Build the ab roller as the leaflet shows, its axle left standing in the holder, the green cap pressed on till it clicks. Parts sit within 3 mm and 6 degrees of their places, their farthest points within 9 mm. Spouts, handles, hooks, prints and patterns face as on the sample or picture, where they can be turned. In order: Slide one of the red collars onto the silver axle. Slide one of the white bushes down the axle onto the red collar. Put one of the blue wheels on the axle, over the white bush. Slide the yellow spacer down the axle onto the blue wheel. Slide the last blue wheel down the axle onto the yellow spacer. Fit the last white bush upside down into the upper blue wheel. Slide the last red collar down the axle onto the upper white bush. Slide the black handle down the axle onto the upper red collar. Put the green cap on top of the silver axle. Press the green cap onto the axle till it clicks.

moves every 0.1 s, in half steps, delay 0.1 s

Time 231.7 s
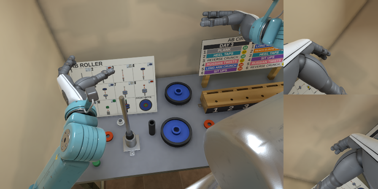C551 R541577380404510527529533590096t515488623i521606624m504606625e635606363 L461586345536514592593505463096t515512623i521394624m504394625e429637265

hold
Lm500502500
Li498500500m500519499
Li496500500m500544485
Li495500500m501556462
Lm502543456
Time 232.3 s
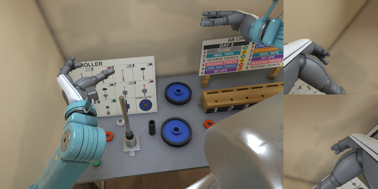C551 R541577380404510527529533590096t515488623i521606624m504606625e635606363 L461586345536514592593505463087t515512623i519395624m504425619e429637265

Li498500500m502520467
hold
Lm500502493
Lm500500495
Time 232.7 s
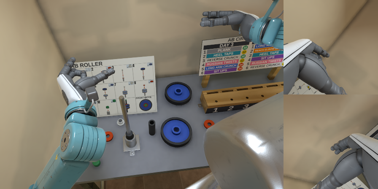C551 R541577380404510527529533590096t515488623i521606624m504606625e635606363 L461586345536514592593505463071t515512623i516395624m506456579e429637265

Rm500498500
Ri498500500m500481499
Ri496500500m500456485
Ri495500500m501444462
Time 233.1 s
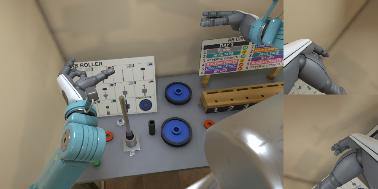C551 R541577380404510527529533590093t515488623i519606624m504586623e635606363 L461586345536514592593505463072t515512623i516395624m506456574e429637265

Ri496500500m502457456
Rm502480467
hold
Rm501498493
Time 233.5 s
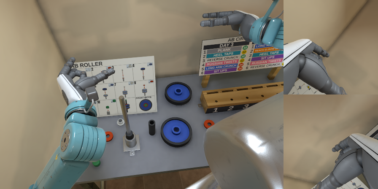C551 R541577380404510527529533590072t515488623i516605624m506544579e635606363 L461586345536514592593505463072t515512623i516395624m506456574e429637265

Rm500500495
R498500499
R494504495497496503500
R485508489490492507500
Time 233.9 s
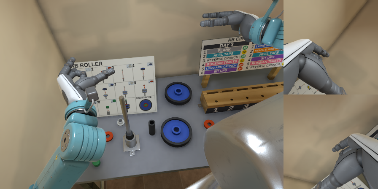C551 R541578380404509526527534590072t515488623i516605624m506544574e635606364 L461586345536514592593505463072t515512623i516395624m506456574e429637265

R477514483482486510500e500506500
R468518474475480513500e503504499
R463520466468476518500e501508498
R458522457459472523500e498514499
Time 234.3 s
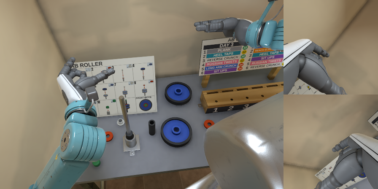C551 R534581374401503511511552585072t515488623i516605624m506544574e634608364 L461586345536514592593505463072t515512623i516395624m506456574e429637265

R454520446448470527500e497514501
R456516438437466528500e498514499
R459510431426464532500e499520497
R464500429416466534500e496522498
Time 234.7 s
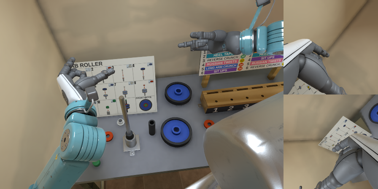C551 R526583362401485493484579559072t515488623i516605624m506544574e634610364 L461586345536514592593505463072t515512623i516395624m506456574e429637265

R471488429405466534500e498524499
R476476436394466535500e499522497
R486464450383468535500e497526497
R494452469373468532500e497530497
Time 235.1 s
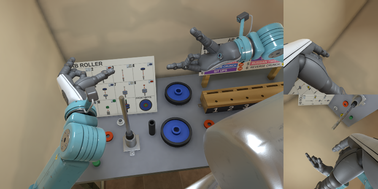C551 R520577347413451496453585475072t515488623i516605624m506544574e633616363 L461586345536514592593505463072t515512623i516395624m506456574e429637265

R501446492367470532500e498530495
R506446520361472531500e498532495
R511454549357474529500e499534493
R512468576355476529500
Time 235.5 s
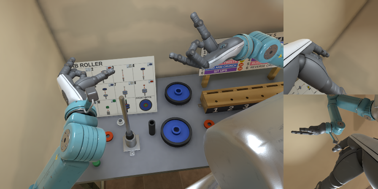C551 R521567350422445530453521414072t515488623i516605624m506544574e633620362 L461586345536514592593505463072t515512623i516395624m506456574e429637265

R513486598354480530500
R514514614354484532500
R515542626358490532500
R517570626362496532500e499534488
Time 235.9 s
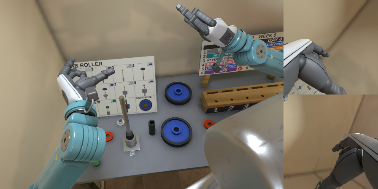C551 R524570376424487563474417452072t515488623i516605624m506544574e632629360 L461586345536514592593505463072t515512623i516395624m506456574e429637265

R520594621367502532500e500526489
R522616607372508530500e501524487
R523634590380514527500e500524487
R528642570388520524500e499524488
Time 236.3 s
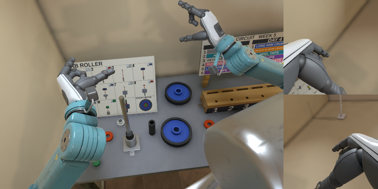C551 R529595399424531557495409542072t515488623i516605624m506544574e633634357 L461586345536514592593505463072t515512623i516395624m506456574e429637265

R530644549399526520500e500522491
R531640529410528514500e500518491
R534632513419528509500e500516491
R532618501429526505500e500514491
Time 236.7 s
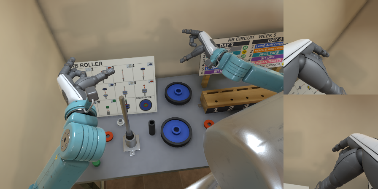C551 R536626406428556541517458589072t515488623i516605624m506544574e633639355 L461586345536514592593505463072t515512623i516395624m506456574e429637265

R532602493442526502500e499512493
R527584488452522500500e501508494
R522566486463518499500e500508496
R517548488472514498500e499506497
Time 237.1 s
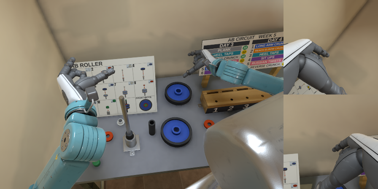C551 R542645403433568529533492594072t515488623i516605624m506544574e634641353 L461586345536514592593505463072t515512623i516395624m506456574e429637265

R511530490483508499500
R506514496492504499500
hold
hold
